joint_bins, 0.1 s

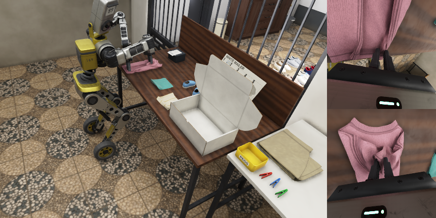R joints 101 -4 -112 71 97 -85 62, 472 21 812, 10 -26 -96, 18 -94 28, 13. L joints 104 26 -116 135 78 -40 113, 251 -19 804, -6 -47 -88, 5 -88 47, 13. Torso joints 291. Base. Camera -379 -1591 1824, 41 64 -64, 87 -48 8

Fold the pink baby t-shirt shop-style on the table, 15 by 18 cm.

126 132 131 130 128 133 127 59 132 122 130 124 141 119 125 60 128 128 128 128
